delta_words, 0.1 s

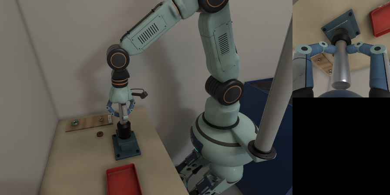R -95 407 531, 0 100 0, -66 0 -75, 24, tips 0 -20 132, 17 10 132, -17 11 132. Base. Camera 570, 0 51 86, 100 0 0

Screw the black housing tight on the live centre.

R away 1 cw 30 close 15t500508495i487494491m511492492 B500500500
